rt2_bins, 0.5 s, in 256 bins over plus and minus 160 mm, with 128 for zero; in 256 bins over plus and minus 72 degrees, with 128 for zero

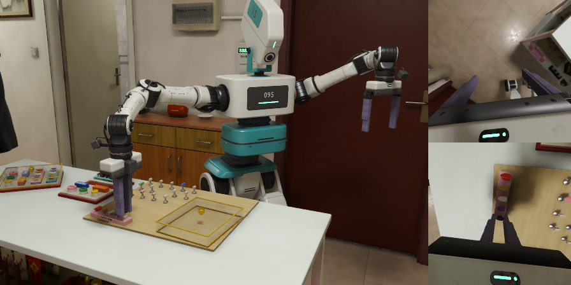R 413 -685 52, 0 0 -100, -56 83 0, 21. L 521 235 243, 0 0 -100, 0 -100 0, 128. Base. Camera 1497 -923 538, -87 43 -25, 44 90 0

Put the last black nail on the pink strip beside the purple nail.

0 130 128 121 128 128 129 214 128 128 128 128 128 128 0 128 128 128
